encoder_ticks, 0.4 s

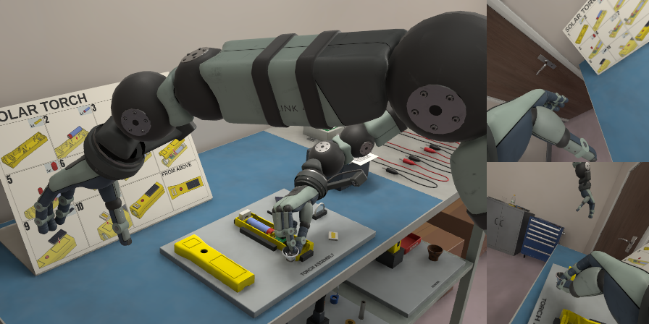R joints 116 52 31 104 -15 -34 -65, 458 -126 63, -25 56 -79, 58 74 34, 0, tips 12 35 105, 14 46 106, 5 36 58, -8 34 51. L joints 147 10 17 80 22 -29 -14, 632 202 243, 0 0 -100, -100 0 0, 81, tips 13 10 103, 18 -89 104, 3 -89 105, -11 -90 102. Torso joints 657. Base. Camera 258 658 602, 33 -84 -43, -93 -38 3
3373,2635,2396,3233,1881,1663,1314,0,12,35,105,14,46,106,5,36,58,-8,34,51,3717,2159,2236,2956,2294,1720,1885,81,13,10,103,18,-89,104,3,-89,105,-11,-90,102,657,0,0,2048

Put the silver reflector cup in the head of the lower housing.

3387,2629,2390,3233,1890,1659,1309,0,13,43,102,15,37,103,5,38,54,-8,35,49,3717,2159,2236,2956,2294,1720,1885,81,13,10,103,18,-89,104,3,-89,105,-11,-90,102,657,0,0,2048
